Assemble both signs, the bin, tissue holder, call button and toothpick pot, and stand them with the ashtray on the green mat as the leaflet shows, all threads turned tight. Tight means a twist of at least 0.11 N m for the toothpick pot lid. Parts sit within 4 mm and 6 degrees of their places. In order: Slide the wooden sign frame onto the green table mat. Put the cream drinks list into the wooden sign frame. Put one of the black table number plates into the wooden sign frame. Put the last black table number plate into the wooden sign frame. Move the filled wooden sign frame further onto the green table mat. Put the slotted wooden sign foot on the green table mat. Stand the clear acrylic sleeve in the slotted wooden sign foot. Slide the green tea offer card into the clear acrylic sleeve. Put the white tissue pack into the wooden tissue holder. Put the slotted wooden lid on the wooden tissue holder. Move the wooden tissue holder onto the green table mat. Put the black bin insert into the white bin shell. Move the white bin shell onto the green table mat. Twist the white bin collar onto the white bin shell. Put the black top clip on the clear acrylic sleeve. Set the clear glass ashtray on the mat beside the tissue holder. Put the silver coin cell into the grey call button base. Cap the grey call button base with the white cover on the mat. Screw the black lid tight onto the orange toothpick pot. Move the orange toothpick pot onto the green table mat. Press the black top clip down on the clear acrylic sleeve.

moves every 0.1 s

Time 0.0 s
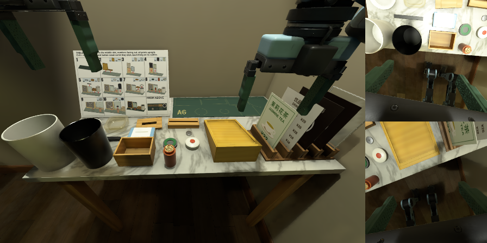C538 R545538307500600500599500489110e603517270 L445518312500600501599500489110e390500272

hold
R500498500 L500499500
R500494500e499496499 L500495499e500495499
R500489499e499490498 L500489499e500489497
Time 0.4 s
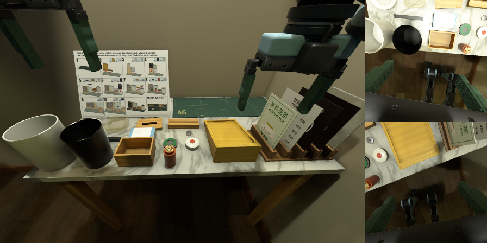C539 R545538307500600500599500489110e603518270 L445517312500600501599500489110e390500272

R500485499e499485497 L500484499e501483497
R500481499e499481496 L500481499e501480497
R500477500e498477496 L500477500501500500500e502477496
R500474500501500500500e496476496 L500474500e503477497
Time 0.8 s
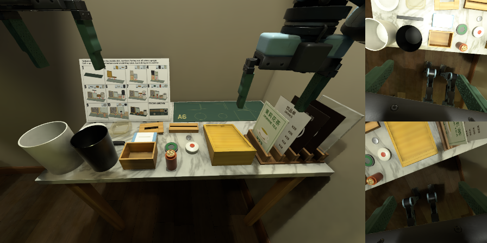C538 R545538310500600500599500489110e602519271 L445517315500600502599500489110e391501273

R500474500e496476497 L500473500e504477498
R499475500e497476497 L500475500e504477497
R500479500e497479497 L500479500e502479497
R500480500e498480497 L500481500e502480497
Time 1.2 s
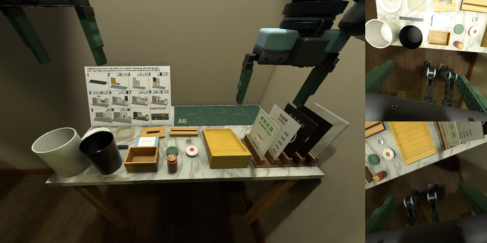C538 R545536312500600501599500489110e601518273 L445516317500600501599500489110e393500275

R500481500e498480497 L500481500e502481498
R500481500e498481498 L500481500e502481498
R500481500e498481498 L500481500e501480498
R500479500e498479497 L500479500e502478497
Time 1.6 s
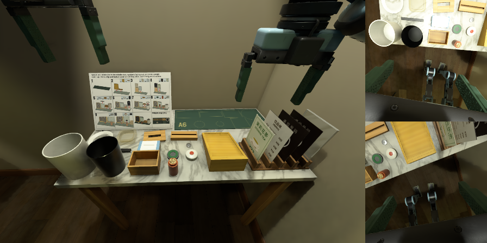C538 R546536315500600501599500489110e601518274 L445516319500600501599500489110e394501276

R500480500e498479497 L500479500e502479498
R500479500e498479497 L500479500e502479498
R500477500e498478497 L500478500e502478498
R500477500e498477497 L500477500e502478497
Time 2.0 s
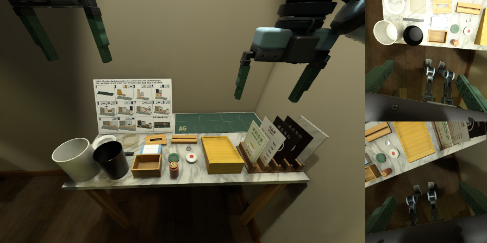C538 R546536317500600501599500489110e600518275 L446516322500600501599500489110e395501277

R500479500e498478497 L500479500e501479497
R500480500e498479497 L500480500e501479497
R500478500e498478497 L500478500e502478497
R500478500e498478497 L500478500e502479497
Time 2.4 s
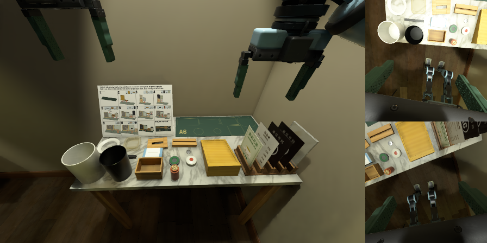C538 R546537320500600501599500489110e600519277 L446516325500600501599500489110e396501279

R500479500e497479497 L500479500e501479498
R500479500e497479496 L500479500e501479497
R500478500e497478496 L500478500e502478497
R500480500e497479496 L500480500e502479497
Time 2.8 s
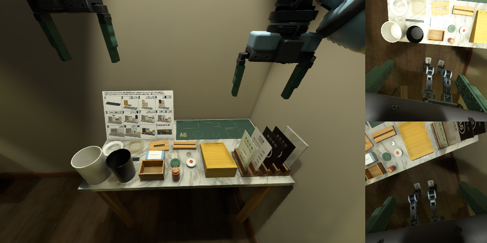C538 R547538325500600501599500489110e599520280 L447518329500600501599500489110e398503283

R500483500e497480495 L500483501e501480497
R500488501e498483495 L500489501e500482497
R500494502e498489497 L500494502e501489499
R500500502499500500500 L500500502499500500500e501497500
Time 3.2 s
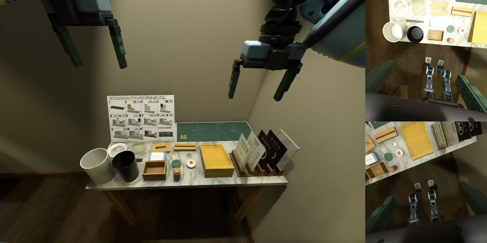C538 R547544330500600501599500489110e598522283 L447523335500600501599500489110e399504287

R500502501
R500498500 L500498500
L500497499
hold
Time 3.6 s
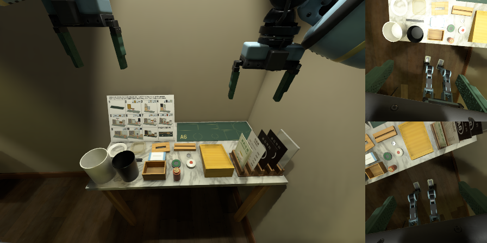C538 R547543330500600500599500489110e598522283 L447523335500600501599500489110e399504287

hold
B503503502
B508509506
B514516510
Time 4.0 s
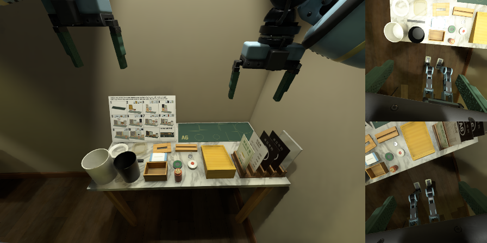C538 R547543330500600500599500489110e598522283 L447522335500600501599500489110e399504287

B520523515
R497500502 B525529518
B528532521
B530534522
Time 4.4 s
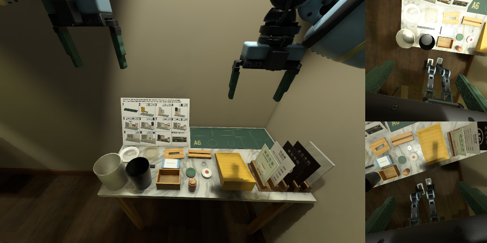C538 R547543330500600500599500489110e600522280 L447523335500600501599500489110e401504286

B530534522
B528532521
B525528518
B520523515
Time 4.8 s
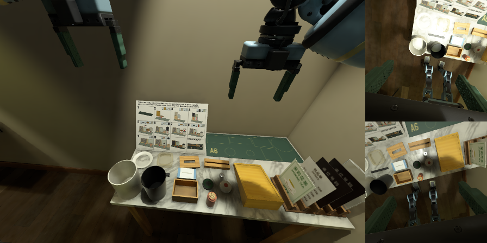C539 R547543330500600500599500489110e600522281 L447523335500600500599500489110e401504285

B515517511
B509510507
hold
hold
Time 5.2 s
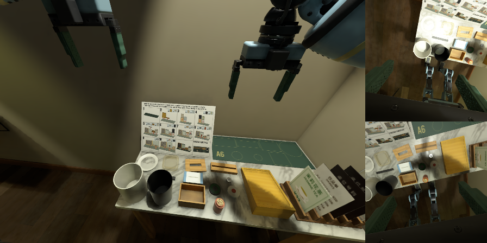C539 R547543330500600500599500489110e598522283 L447523335500600500599500489110e399504286

hold
hold
hold
R498508501499499508482e511502495 L495503494502501494500
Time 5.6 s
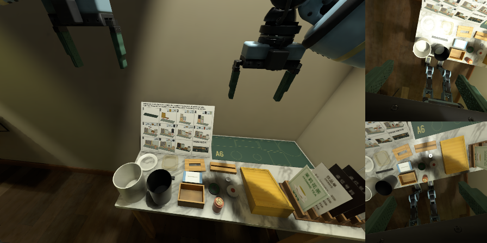C538 R547543330499600500599501489110e598522283 L447523335501600501599499489110e399504286

R498516501499498517500e523506489 L491505484505501488500
R499521500499498525500e533517485 L482506473509501483500
R498521499500498532500 L474507466512502482500
R501520499500501537500 L466514464514501484500
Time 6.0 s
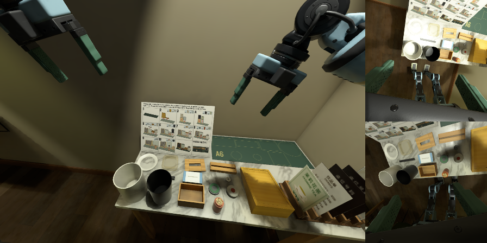C538 R546553330460592498591540491092e611530277 L438526323524596516596478485110e379513276

R504512500501504539500 L462518465515501489500
R508503500503507538500 L459525469515502495500
R512495500503509538500 L458532474515504501500
R514486502503512538500 L458538479512506506500
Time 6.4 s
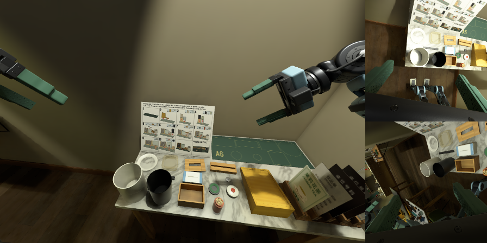C538 R550553330418556508555582485092e627549265 L421538311530589536594478475110e359532253

R516479505502514538500 L460542484509508509500
R520472509501516537500 L463544489506510511500
R523469514500517537500 L467543492504511512500
R527469519497518536500 L475535494502510510500
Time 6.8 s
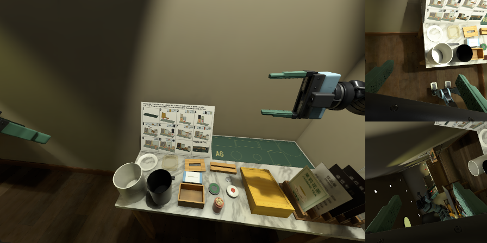C538 R559541335405506531500598479092e634562251 L406557306521589540592496460110e353547235

R531473525494519536500 L483525496500507507500e499513484
R535480531491520534500e500521487 L491513499499504504500e500508495
R539489536487521533500e499517490
R541498539484522531500e497515494
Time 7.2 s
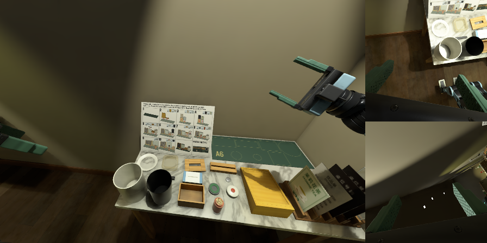C538 R572533346421473556453584474092e635570245 L403561306519590539590500455110e353551231

R541517542480521529500e495519498
R541527542478521527500
R538541541475520525500
R533553537473519522500
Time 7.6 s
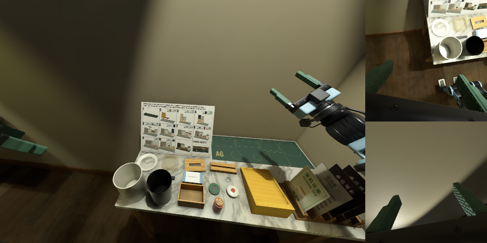C538 R591547366459475587415545473092e633576244 L403561306519591538590500456110e353550231

R528560532471518519500
R521566524470516516500
R516570517470514513500e502483509
R510574509469513511500
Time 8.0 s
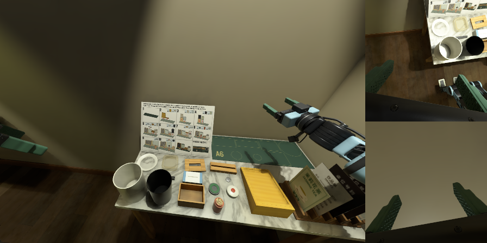C538 R600576375482510598403514481092e634571247 L403561306519591538590500456110e353550231

R504575502468511510500
R500573494468510508500
R497573487467509507500
R493571479466507506500
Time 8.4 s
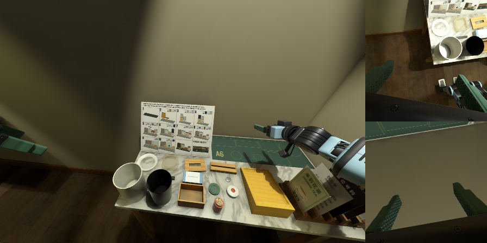C538 R600607371493553585400496494092e632565253 L403561306519591538590500456110e353550231

R490568472465506505500
R488564463463505503500
R486558456461504502500
R486548448460503501500
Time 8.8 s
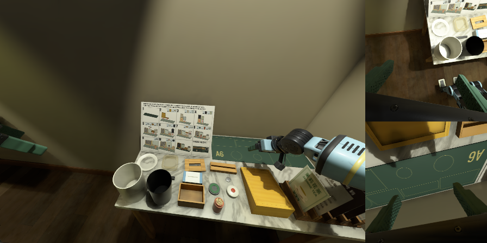C538 R595634354495589545400492505092e628565260 L403561306519591538590500456110e353550231

R487539443460502500500
R491526444463502500500
R493515449466502499500
R496505456471501499500
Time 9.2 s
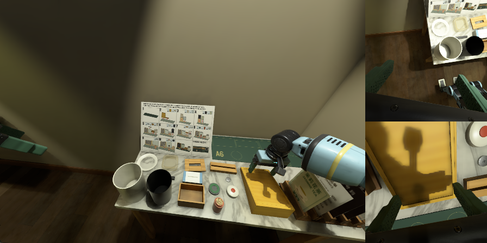C538 R591643331497600494401497510092e623566265 L403561306519591538590500456110e353550231

R497500465477500499500
R499499480486500499500
hold
hold
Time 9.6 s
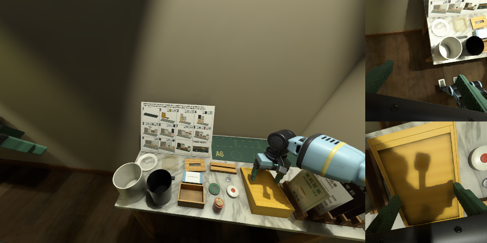C538 R591643323498597477401500510092e621567268 L403561306519591538590500456110e353550231

hold
R500507497499502500500
R501514493499503500500
R501517493
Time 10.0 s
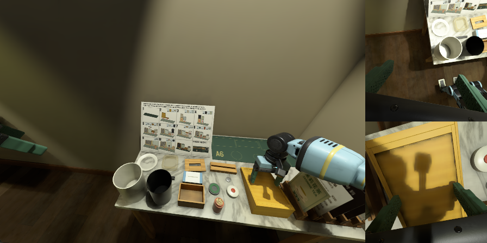C538 R591647321497597476401500513092e621568267 L403561306519591538590500456110e353550231

R500514496
R499509498
R500503499500500499518
R501500500500499500500
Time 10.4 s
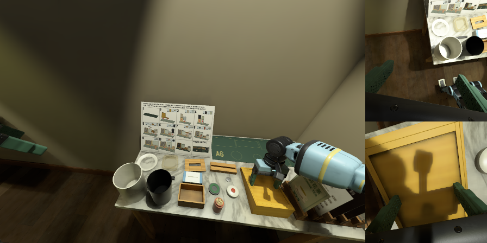C538 R591650321498597477401501513100e621570267 L403561306519591538590500456110e353550231

R500500500500498501500
hold
R500501500500499500500
hold
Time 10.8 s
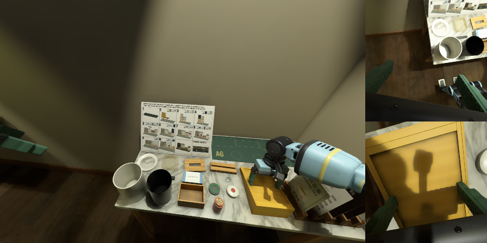C538 R591650321498597476401501511105e621570267 L403561306519591538590500456110e353550231

hold
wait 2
R500492502504500500500
R500484505510500500500
R500478509517500499500
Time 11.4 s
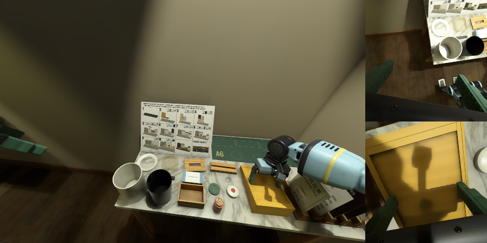C538 R591647321498599483401500511105e623568264 L403561306519591538590500456110e353550231

R500478511522500497500
R499478512524500497500e519487478
R499480512524500497500e517489478
R500482512524500498500
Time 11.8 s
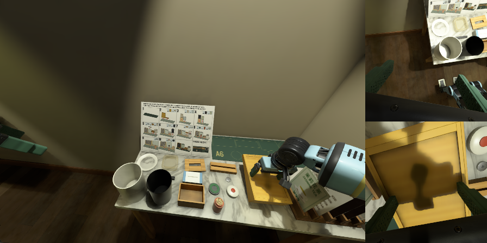C538 R591638327503598518401501511105e631563255 L403561306519591538590500456110e353550231

R500484511524500498500
R499487510522500498500
R499489509520500498500
R500491509518500498500
